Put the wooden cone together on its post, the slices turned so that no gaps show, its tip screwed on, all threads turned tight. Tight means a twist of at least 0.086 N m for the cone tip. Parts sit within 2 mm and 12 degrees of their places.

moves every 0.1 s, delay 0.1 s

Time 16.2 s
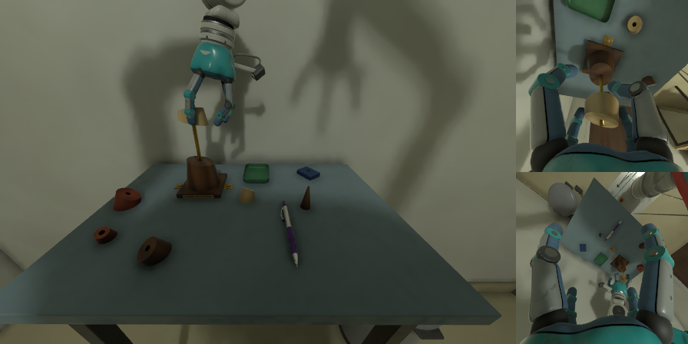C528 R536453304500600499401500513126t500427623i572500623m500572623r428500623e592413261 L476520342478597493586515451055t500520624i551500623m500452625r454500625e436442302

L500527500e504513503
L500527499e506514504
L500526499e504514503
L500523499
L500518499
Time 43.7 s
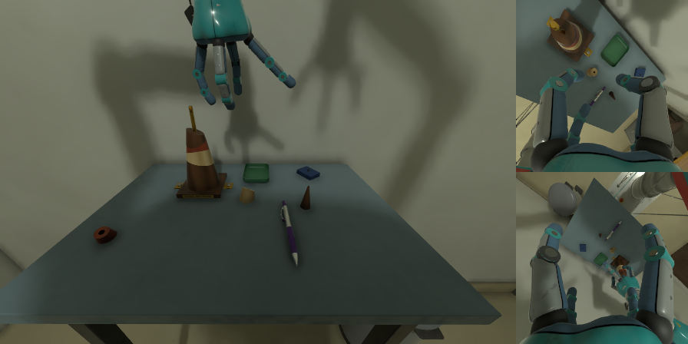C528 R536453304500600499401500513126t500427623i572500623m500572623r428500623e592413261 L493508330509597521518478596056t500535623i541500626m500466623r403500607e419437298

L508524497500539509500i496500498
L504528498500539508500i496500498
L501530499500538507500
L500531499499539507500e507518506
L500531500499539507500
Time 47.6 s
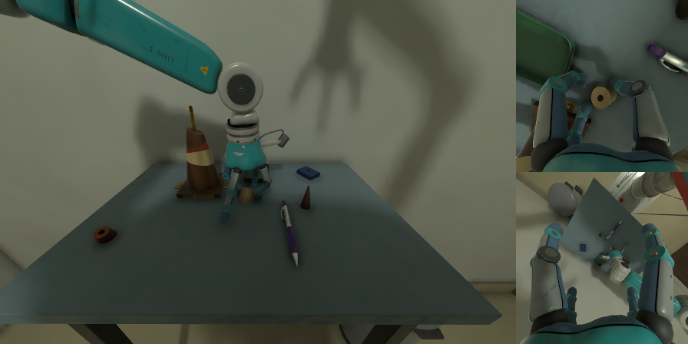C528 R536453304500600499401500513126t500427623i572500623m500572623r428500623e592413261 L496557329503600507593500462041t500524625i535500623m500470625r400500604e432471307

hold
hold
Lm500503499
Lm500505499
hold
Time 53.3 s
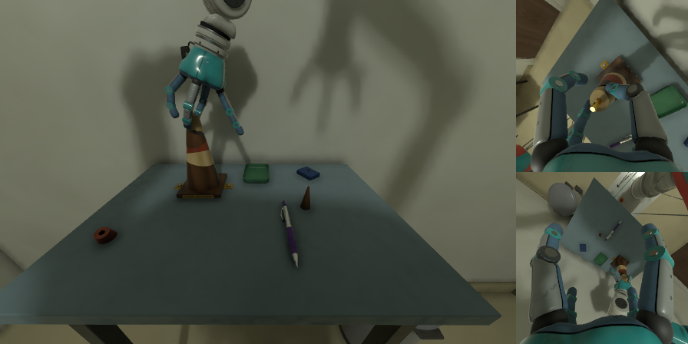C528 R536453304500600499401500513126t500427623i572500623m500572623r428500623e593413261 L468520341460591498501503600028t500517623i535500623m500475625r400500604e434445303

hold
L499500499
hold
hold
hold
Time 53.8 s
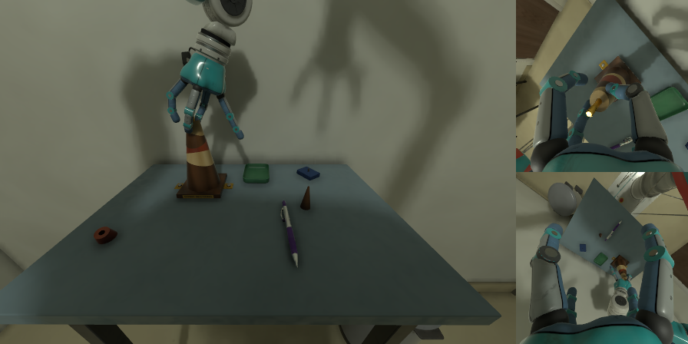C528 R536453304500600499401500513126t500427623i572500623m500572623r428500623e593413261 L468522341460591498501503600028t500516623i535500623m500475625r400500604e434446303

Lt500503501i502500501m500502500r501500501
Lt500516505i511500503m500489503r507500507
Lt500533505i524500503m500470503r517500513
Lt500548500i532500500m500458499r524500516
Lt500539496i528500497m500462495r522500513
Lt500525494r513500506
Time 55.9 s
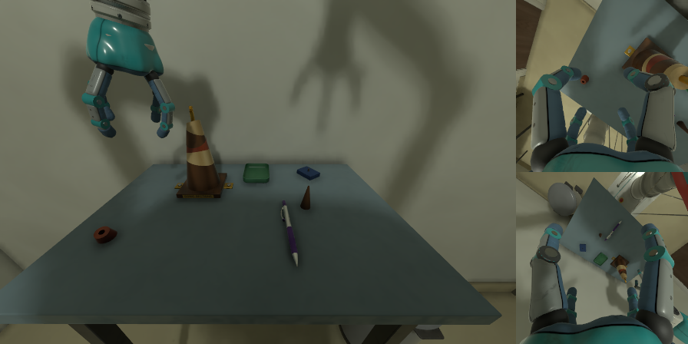C528 R536453304500600499401500513126t500427623i572500623m500572623r428500623e592413261 L450517318477597505521500598078t500546623i545500623m500455623r454500623e403434292

L472518462501509493500t500499500i498500500m500502500r502500500
L475522467501509494500t500493499i493500499m500506499r506500499
L481529475501508494500t500499500i499500500m500499500r501500500
L488537484501507495500t500498500i502500500m500497500r498500500e485518496
L494539491501506496500e496519505
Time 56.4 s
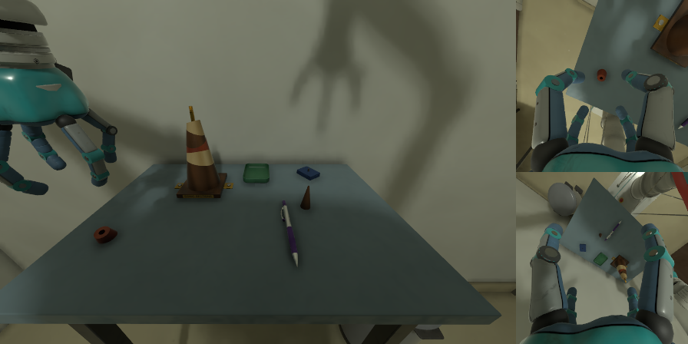C528 R536453304500600499401500513126t500427623i572500623m500572623r428500623e593413261 L438531301491599509536495593072t500544623i540500623m500460623r459500623e382441281

L498536496501504497500t500499500e500519509
L499528499501502497500m500499500r499500500
L500517500
L500508500501501499500
hold
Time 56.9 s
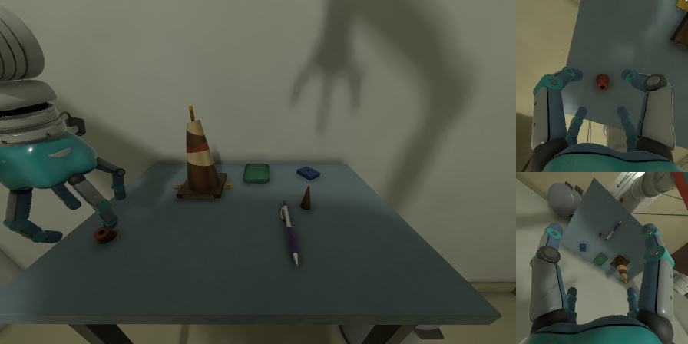C528 R536453304500600499401500513126t500427623i572500623m500572623r428500623e593413261 L437546300496599511541492591075t500544623i544500623m500456623r456500623e381450284

hold
hold
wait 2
L501504498t500492500i492500500m500508500r508500500
L501509498t500488500i488500500m500512500r512500500
L501515498t500488500i488500500m500512500r512500500
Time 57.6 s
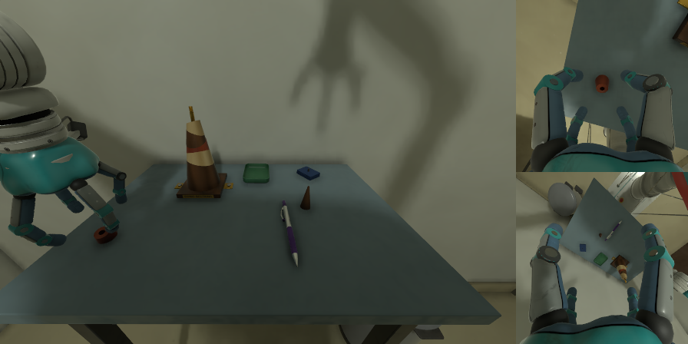C528 R536453304500600499401500513126t500427623i572500623m500572623r428500623e593413261 L437548299497599511542491590068t500540623i541500623m500459623r459500623e381451285

L501517499t500488500i488500500m500512500r512500500
L500515499t500488500i488500500m500512500r512500500
L500510499t500488500i488500500m500512500r512500500
L500506500t500488500i487500500m500512500r513500500
Lt500489500i487500500m500512500r513500500
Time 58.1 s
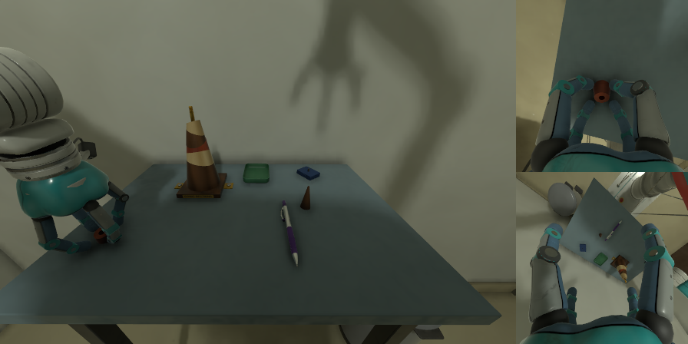C528 R536453304500600499401500513126t500427623i572500623m500572623r428500623e593413261 L437556299497599511542491590031t500521623i523500624m500477623r477500624e383456288

L500500499t500497499i495500498m500504498r505500498
Lt500495497i492500496m500509496r508500496
Lt500492495i488500493m500513493r511500493
Lm500512495
Lt500494498i491500496m500509496r508500497
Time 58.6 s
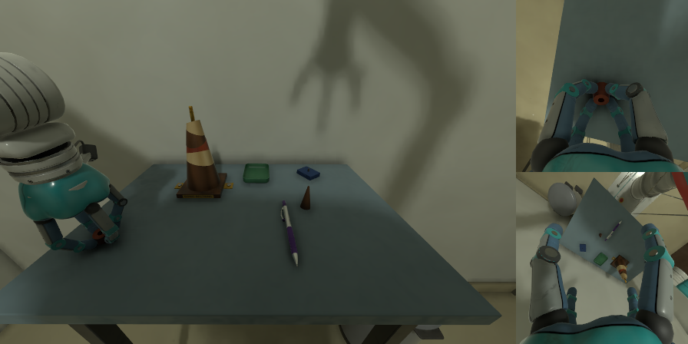C528 R536453304500600499401500513126t500427623i572500623m500572623r428500623e593413261 L437557299497599511542491590020t500515622i517500623m500482623r484500622e383457288

Lt500495498i492500496r507500497
L500497500
L500488500e501490498
L500476499
L500463498
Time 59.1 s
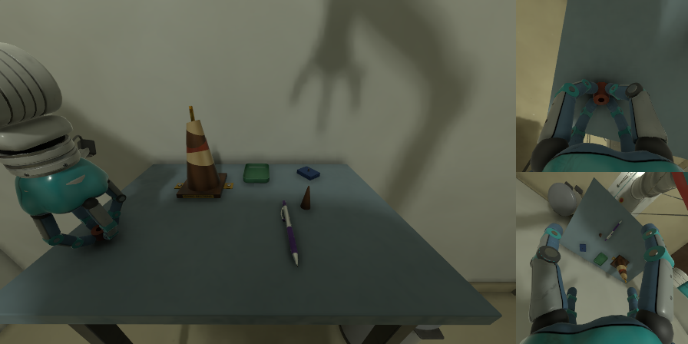C528 R536453304500600499401500513126t500427623i572500623m500572623r428500623e593413261 L437553299497599511542491590020t500516623i517500623m500482623r483500623e383455287

L500454499
L502450503499499500500
L505450507498497499500t500494497i491500496m500510496r508500496e497474484
L511454515497493497500t500493496i490500495m500511494r510500495e503477491
L517459522497489496500t500494497i491500496m500510495r508500496
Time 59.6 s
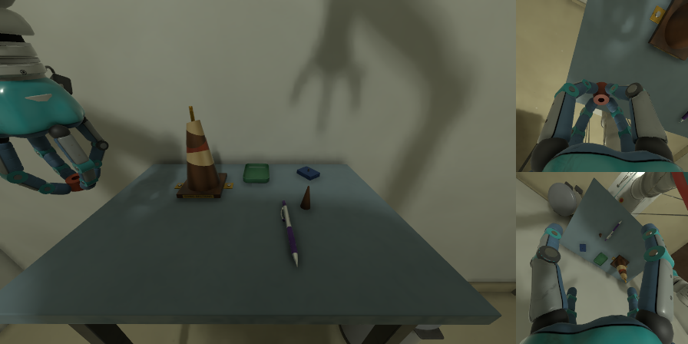C528 R536453304500600499401500513126t500427623i572500623m500572623r428500623e592413261 L439529302497599510538492592020t500515623i517500623m500482623r484500622e379442279

L523465531496485495500t500495498i492500497m500509496r507500497
L527470537494483494500
L529472539493482494500
L529472540493481494500
L529472541493481494500
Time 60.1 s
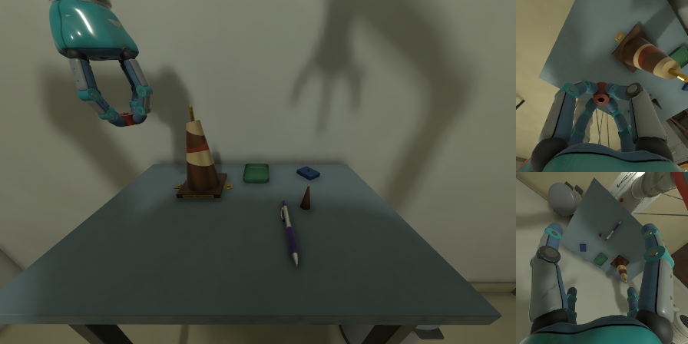C528 R536453304500600499401500513126t500427623i572500623m500572623r428500623e593413261 L453512320506600500508499600020t500516623i517500623m500482622r484500622e388436284

L529474539493481495500
L525477534494484496500e532498516
L520481528495487497500
L513486518497491498500
L508491510498495499500
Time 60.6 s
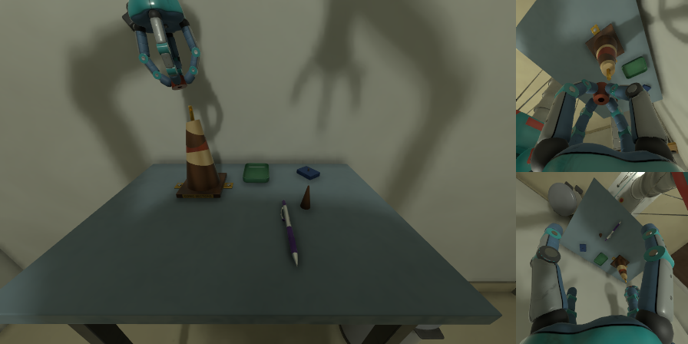C528 R536453304500600499401500513126t500427623i572500623m500572623r428500623e592413261 L466500339515599491479512597020t500516623i517500623m500482622r484500622e405436293

hold
hold
L499499500501499500500
hold
L500498499
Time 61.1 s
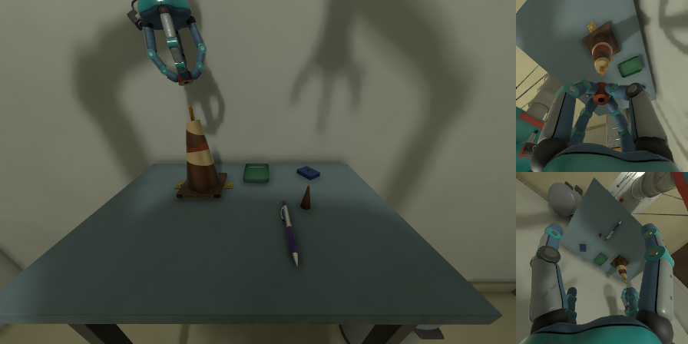C528 R536453304500600499401500513126t500427623i572500623m500572623r428500623e592413261 L468499341515598491476513596020t500516623i517500623m500482622r484500622e408436295

hold
hold
Lt500494497r506500498
L500500499
L500506499502499503500
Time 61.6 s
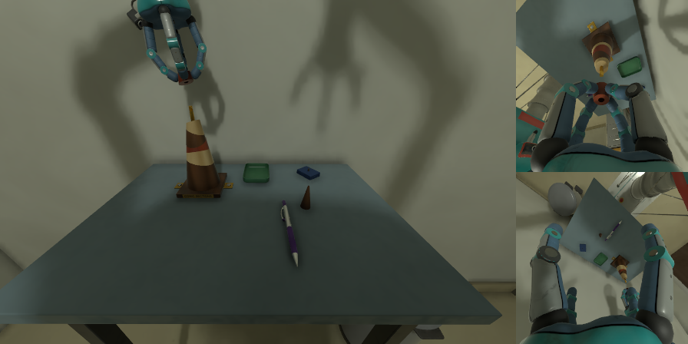C528 R536453304500600499401500513126t500427623i572500623m500572623r428500623e592413261 L468499341515598491476513596020t500516623i517500623m500482622r483500623e408436295

L501514498503498506500
L501517498502498505500
L501516499
L500512499
L500508499
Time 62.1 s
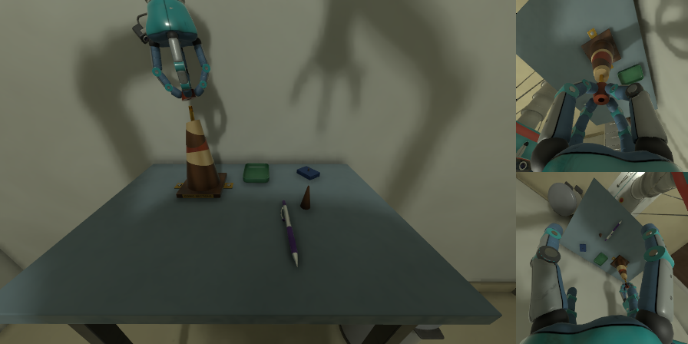C528 R536453304500600499401500513126t500427623i572500623m500572623r428500623e592413261 L468507341509599494473508596020t500515623i517500623m500482622r483500623e410437296

L500505499
L500504499
L499504499
L500505499
L500506499
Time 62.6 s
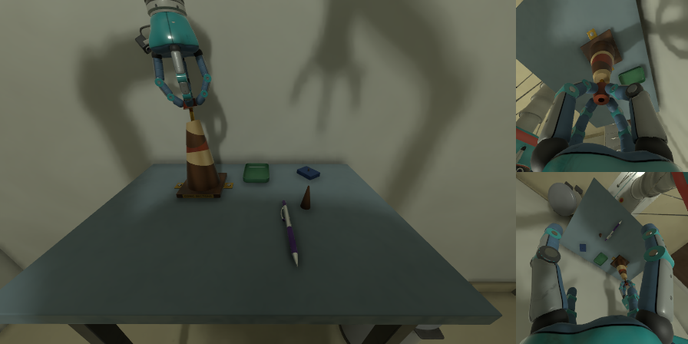C528 R536453304500600499401500513126t500427623i572500623m500572623r428500623e592413261 L468510341510599494473508596020t500515623i517500623m500482622r483500623e410439297

L500508499
L500509500
L500509499
L500506499
L500504499
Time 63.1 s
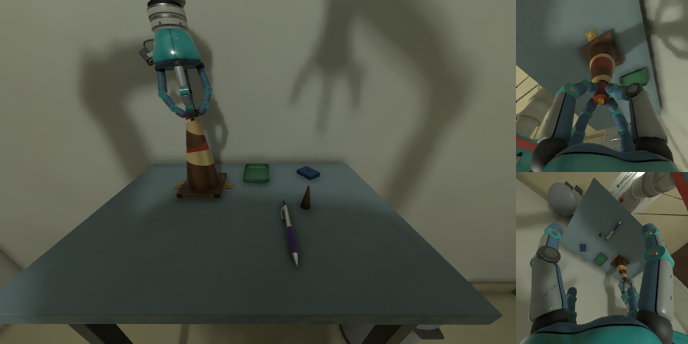C528 R536453304500600499401500513126t500427623i572500623m500572623r428500623e592413261 L468515340510599494473509596020t500515623i517500623m500482622r483500623e410441298

hold
hold
hold
Lt500497498i496500498m500504498r503500498
Lt500499500i499500500m500501500r501500500
